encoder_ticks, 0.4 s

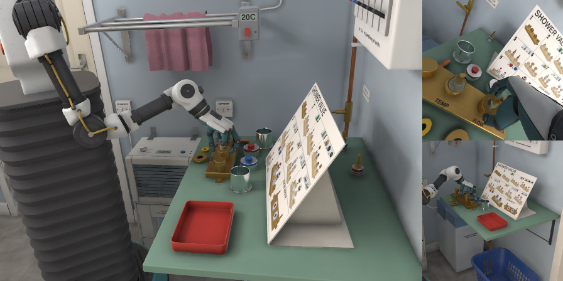R joints 6 10 100 -12 -76 37, 462 -343 63, 0 0 -100, 81 -58 0, 44, tips 16 17 124, 24 76 125, 6 77 125, -10 40 59, -21 40 54. Torso joints 449. Base. Camera 28 -1309 592, 34 84 -43, 91 -41 -7
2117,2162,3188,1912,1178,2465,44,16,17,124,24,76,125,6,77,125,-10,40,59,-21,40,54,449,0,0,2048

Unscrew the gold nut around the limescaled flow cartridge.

2090,2370,3217,2443,1269,1947,29,16,37,120,23,67,124,6,66,123,-10,41,57,-22,42,52,449,0,0,2048
